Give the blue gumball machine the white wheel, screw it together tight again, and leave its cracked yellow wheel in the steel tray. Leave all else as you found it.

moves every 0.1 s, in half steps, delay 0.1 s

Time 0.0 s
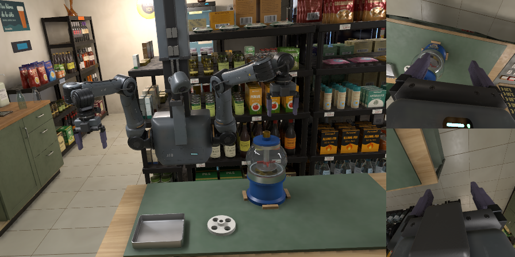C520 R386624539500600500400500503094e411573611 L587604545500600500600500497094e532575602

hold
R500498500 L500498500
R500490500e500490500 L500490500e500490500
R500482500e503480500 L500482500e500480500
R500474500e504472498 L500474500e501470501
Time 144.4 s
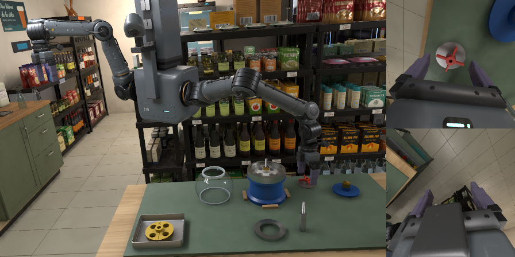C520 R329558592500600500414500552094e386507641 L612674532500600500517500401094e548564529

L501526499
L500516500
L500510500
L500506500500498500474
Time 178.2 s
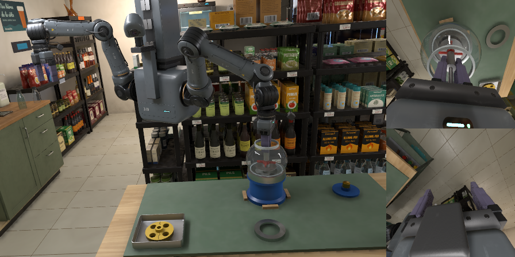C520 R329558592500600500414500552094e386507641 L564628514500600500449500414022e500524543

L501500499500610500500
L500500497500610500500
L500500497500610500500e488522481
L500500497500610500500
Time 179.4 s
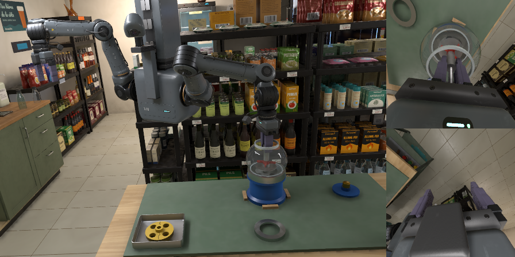C520 R329558592500600500414500552094e386507641 L564629513500600500490500600022e494539530

L499500499500610500500e499494504
L499500499500608500500e499498501
L499500499500602500511
L497500500500564500500
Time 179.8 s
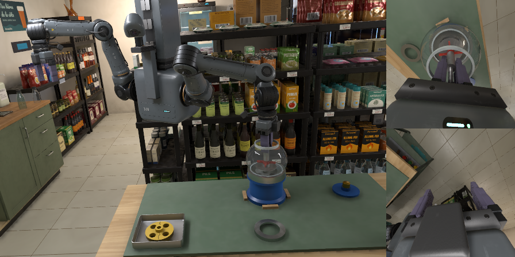C520 R329558592500600500414500552094e386507641 L564629513500600500567500575022e494539530

hold
hold
hold
hold
hold
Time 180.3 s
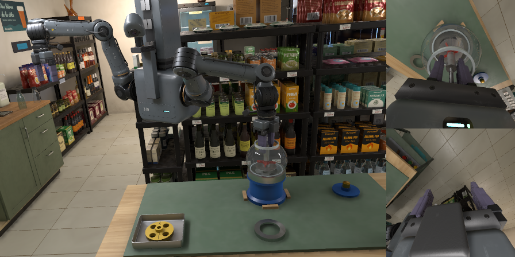C520 R329558592500600500414500552094e386507641 L564629513500600500579500561033e493541529

L501500499500454500500e503486508
L501500499500408500500
L500500500500392500500e506474517
L499500501500390500500
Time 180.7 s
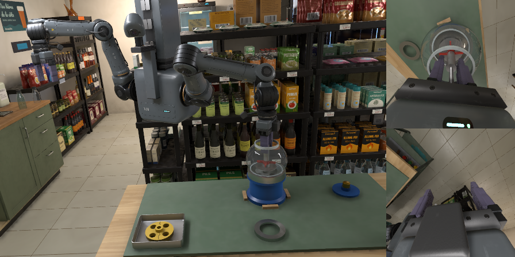C520 R329558592500600500414500552094e386507641 L564629513500600500545500589033e494538531

L500500500500390500500
L500500500500392500500e509476520
L500500500500390500500
L500500500500390500500
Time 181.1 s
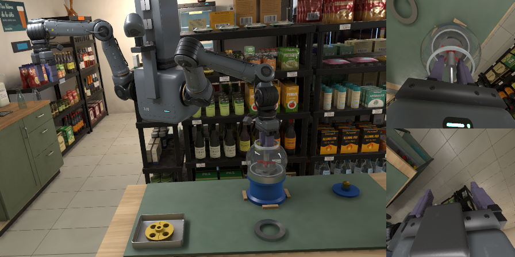C520 R329558592500600500414500552094e386507641 L564629513500600500464500593033e496533535

L500500500500390500500e512474522
L500500500500390500500
L500500500501392499500
L500500500501392499500e514478524
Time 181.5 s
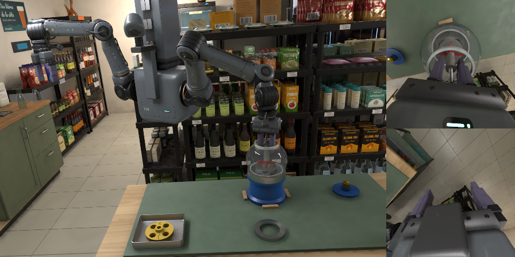C520 R329558592500600500414500552094e386507641 L564629513500600500406500535033e498528539

L500498500499390499500
L500498500499390499500
L500500500500390500500
L500500500500390500500e521478525
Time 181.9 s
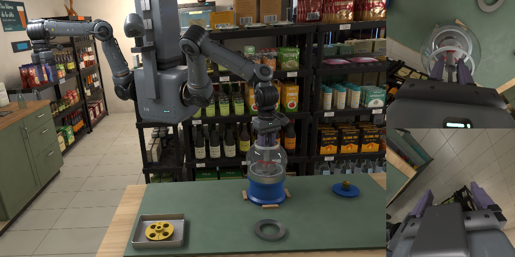C520 R329558592500600500414500552094e386507641 L564629513500600500416500445033e502522545

L500500500500390500500
L500500500500390500500
L499500501500390500500e522482526
L500500500500392500500
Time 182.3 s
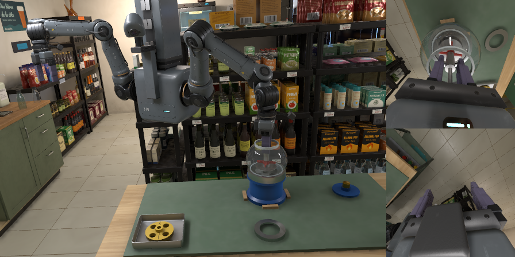C520 R329558592500600500414500552094e386507641 L564629513500600500475500403033e506519550

L500500500501392499500e513490515
L500500500501390499500e504496507
L499500499500390500500e497500500
L500500500500400500478
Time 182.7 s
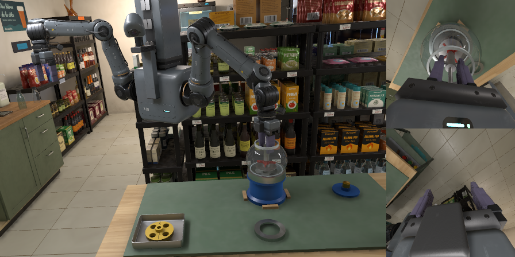C520 R329558592500600500414500552094e386507641 L564629513500600500555500416033e509516553

L501500499499442499500
L500500500500484500500
hold
L500500500500502500500
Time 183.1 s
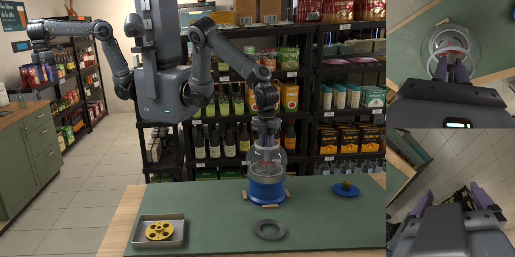C520 R329558592500600500414500552094e386507641 L564629513500600500581500441022e510516554

hold
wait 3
L500500500500546500500
L500500500500594500500
L500500500500608500500
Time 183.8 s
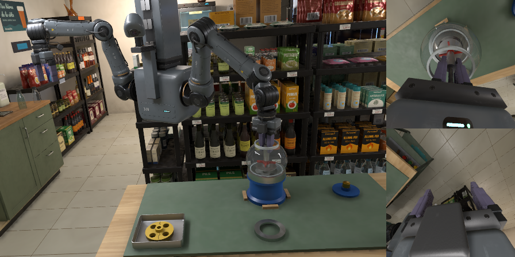C520 R329558592500600500414500552094e386507641 L564629513500600500571500430022e509516553

L501500499500608500500
L501500499500610500500
L501500499500610500500
L501500499500610500500
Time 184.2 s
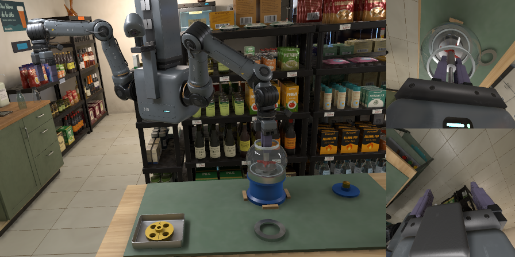C520 R329558592500600500414500552094e386507641 L564629513500600500496500400022e504521547

L501500499500610500500e485520478
L501500499500608500500
L501500499500608500500
L500500497500610500500e487522479
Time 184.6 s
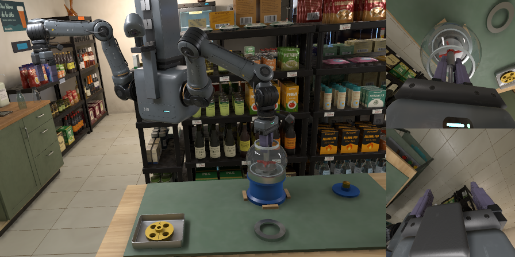C520 R329558592500600500414500552094e386507641 L564629514500600500423500436022e500525542

L500500497500610500500
L500500497500610500500
L500500497501610499500
L500500497501610499500e490522482
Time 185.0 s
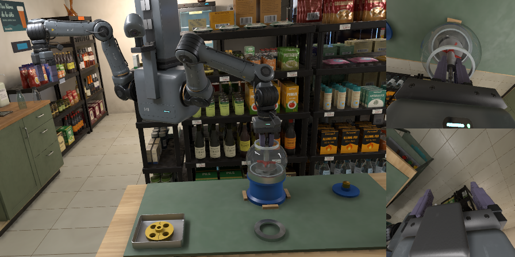C520 R329558592500600500414500552094e386507642 L564629514500600500401500514022e497531537

L500500497500610500500
L500500497500610500500
L499500499500610500500
L499500499500608500500e491522483
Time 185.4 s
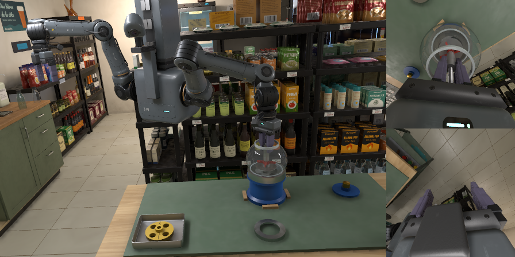C520 R329558592500600500414500552094e386507641 L564629514500600500444500583022e495536533

L499500499501608499500
L499500499500610500500e497502500
L499500499500610500500e499496504
L499500499500610500500
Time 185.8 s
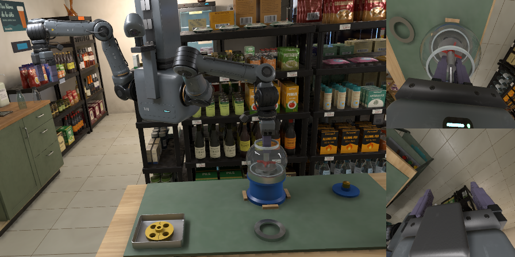C520 R329559592500600500414500552094e386507642 L564629513500600500533500594022e494539530

L499500499500602500511e497498500
L499500499500564500500
Le500490506
hold
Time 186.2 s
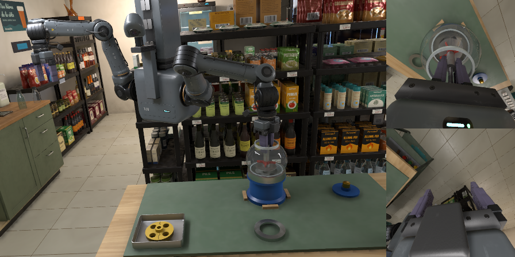C520 R329558592500600500414500552094e386507641 L564629513500600500580500560022e494539530

hold
hold
hold
hold
L500500500500454500500
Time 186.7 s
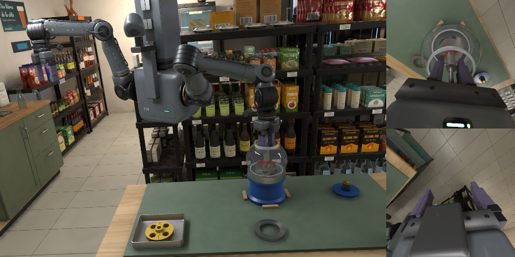C520 R329558592500600500414500552094e386507641 L564629513500600500580500559033e494539530

L500500500500408500500
L501500501500392500500e508474518
L500500500500390500500
L500500500500390500500
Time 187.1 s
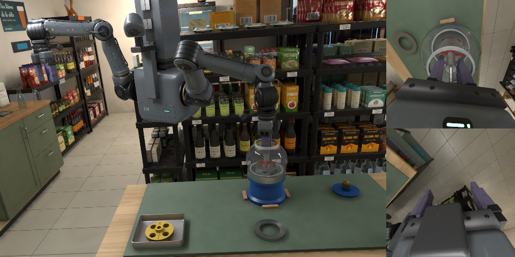C520 R329558592500600500414500552094e386507641 L564629513500600500528500596033e495535533

L500500500500390500500e509476522
L500500500500390500500
L500498500500390500500
L500498500501390499500e512474522
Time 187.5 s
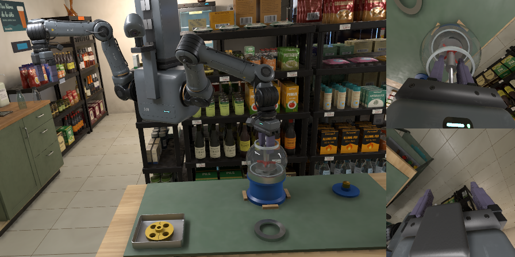C520 R329558592500600500414500552094e386507642 L564629513500600500447500585033e497530537

L500500500501390499500
L500500500499390499500
L500500500499392499500
L500500500500392500500e519476526
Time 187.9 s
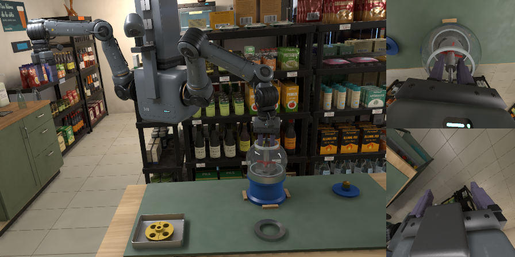C520 R329558592500600500414500552094e386507641 L564629513500600500402500517033e500525542

L500500500500390500500
L500500500500390500500
L500500500500390500500
L500500500500390500500e522480526
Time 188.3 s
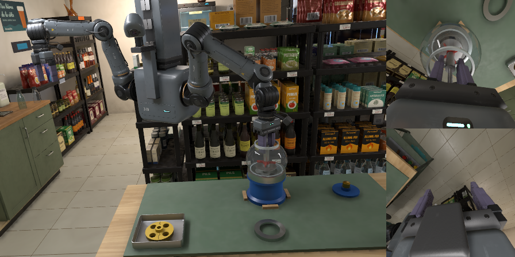C520 R329558592500600500414500552094e386507641 L564629513500600500428500431033e505520548

L500500500500390500500
L500500500501392499500
L500500500501392499500e507492512
L500500500499390499500e504496507
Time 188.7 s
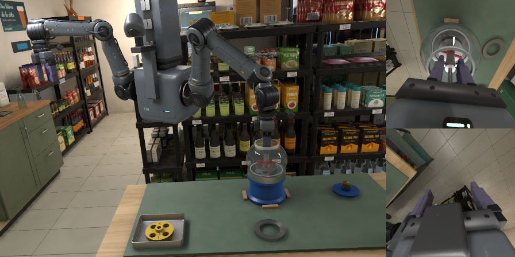C520 R329558592500600500414500552094e386507641 L564629513500600500492500400033e509517552

L499500499499390499500e499500501
L499498499500390500500e496502496
L500498500500398500478e499500499
L500500500500440500500
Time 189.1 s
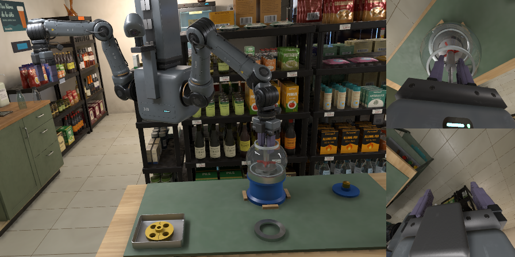C520 R329558592500600500414500552094e386507641 L564629513500600500575500434033e509516553

L500502500500486500500
hold
hold
hold
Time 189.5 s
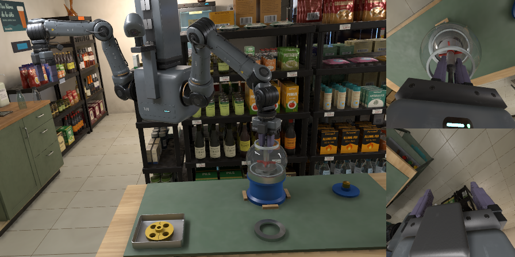C520 R329558592500600500414500552094e386507641 L564629513500600500579500439022e509516553

hold
hold
L500500500500546500500
L500500500500594500500
L500500500500608500500
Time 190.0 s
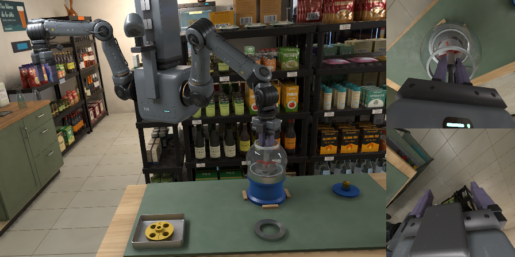C520 R329558592500600500414500552094e386507641 L564629513500600500562500421022e508517552

L501500499500608500500
L501500499500610500500
L501500499500610500500e482520478
L501500499500610500500
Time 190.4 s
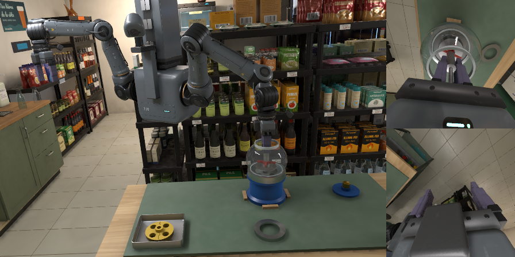C520 R329558592500600500414500552094e386507641 L564629513500600500473500404022e502522545

L501500499500610500500
L501500499500610500500
L501500499500608500500e487520479
L500500497500608500500
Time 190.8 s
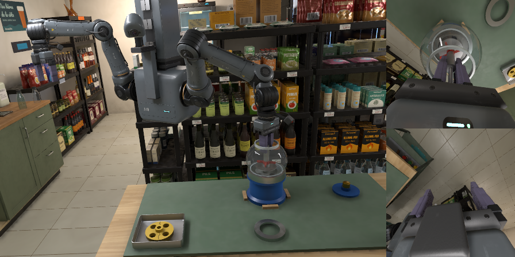C520 R329558592500600500414500552094e386507642 L564629514500600500411500455022e499527540

L500500497500610500500
L500500497500610500500e487522479
L500500497500610500500
L500500497500610500500
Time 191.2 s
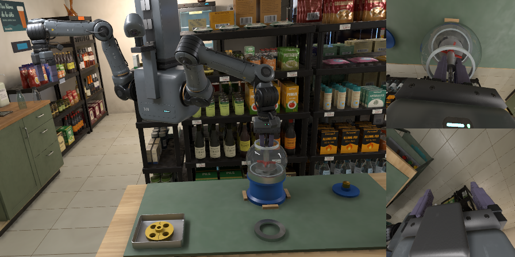C520 R329558592500600500414500552094e386507641 L564629514500600500403500526022e497531536

L500500497500610500500e490524482
L500500497500610500500
L499500499500610500500
L499500499500610500500e490522485
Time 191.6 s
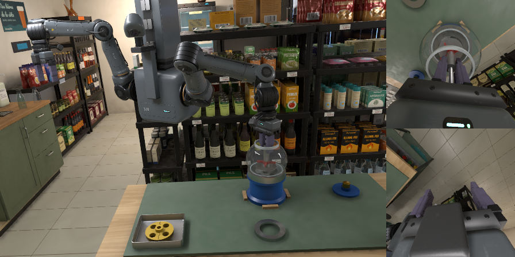C520 R329558592500600500414500552094e386507641 L564629514500600500454500589022e494536532

L499500499500610500500e494514492
L499500499500610500500e497500500
L499500499500610500500
L499500499500608500500e497500500
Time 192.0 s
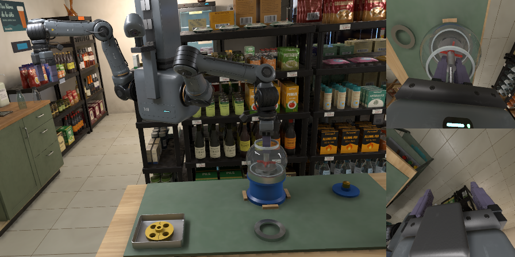C520 R329558592500600500414500552094e386507641 L564629513500600500536500593022e494540530

L499500499500600500511e500492506
L499500499500564500500
hold
hold
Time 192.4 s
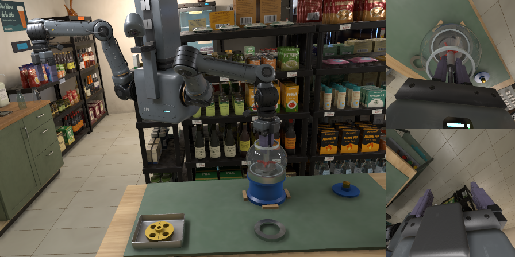C520 R329558592500600500414500552094e386507641 L564629513500600500582500558022e494540530

hold
hold
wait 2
L499500501500454500500
L500500500500408500500e506476517
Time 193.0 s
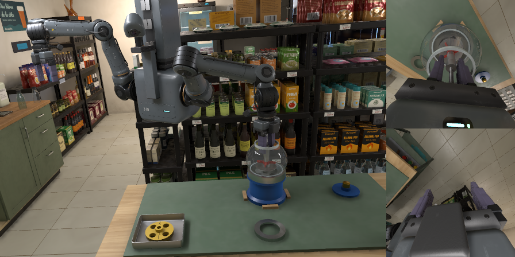C520 R329558592500600500414500552094e386507641 L564629513500600500582500558033e493540530

L500500500500392500500
L501498501500390500500
L500500500500390500500e509474520
L500500500500390500500
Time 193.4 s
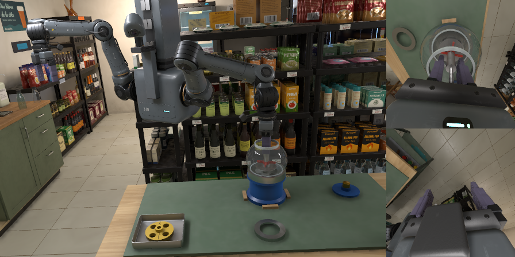C520 R329558592500600500414500552094e386507641 L564629513500600500509500600033e496533535

L500500500500390500500
L500500500500390500500e511476521
L500500500500392500500
L500498500500392500500
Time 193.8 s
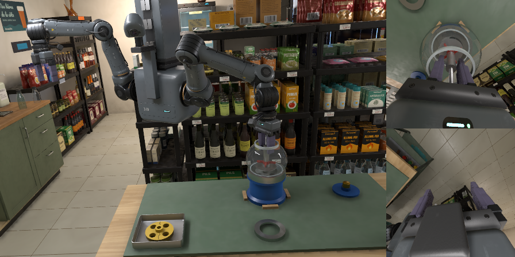C520 R329558592500600500414500552094e386507641 L564629513500600500440500580033e498529538

L500500500501390499500e514476524
L500500500501390499500
L500500500499390499500
L500500500499390499500
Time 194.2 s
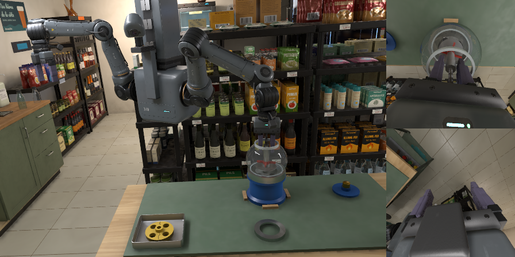C520 R329558592500600500414500552094e386507641 L564629513500600501400500509033e501524543

L497500500500390500500e519478526
L500500500500390500500
L500500500500392500500
L500500500500392500500e522482526
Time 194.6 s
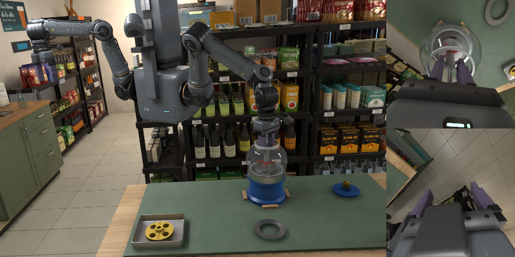C520 R329558592500600500414500552094e386507641 L564629513500600500427500432033e505520548

L500498500500390500500
L500498500501390499500e513490515
L500500500501390499500e504494507
L500500500499390499500e499500499
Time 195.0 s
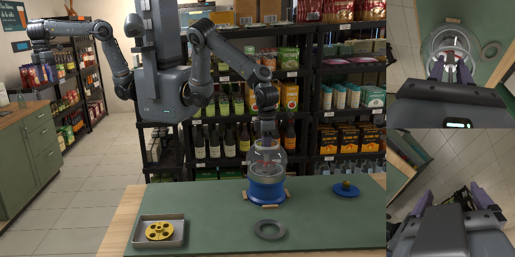C520 R329558592500600500414500552094e386507641 L564629513500600500501500400033e509517553

L500500500499390499500
L499500499500400500478e499502499
L500500500500442500500
L500500500500484500500
